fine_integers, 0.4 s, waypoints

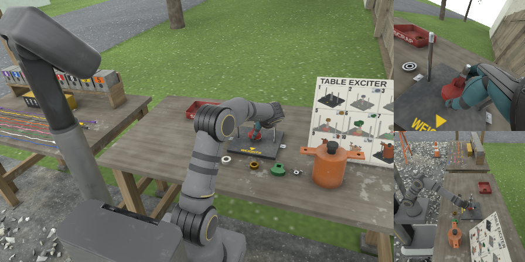R 591 -25 883, 1 42 -91, 100 0 1, 49, tips 12 9 104, 19 70 105, 5 71 105. Base. Camera -334 -270 1532, 73 41 -54, 41 -90 -13
59133,-2502,88309,-19856,-19821,-4438,4933,1194,855,10442,1939,7040,10511,517,7057,10502,0,0,0

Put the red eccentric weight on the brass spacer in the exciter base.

59182,-2508,88283,-19907,-19643,-4412,5296,1220,732,10443,1948,7160,10516,526,7318,10503,7,-2,0
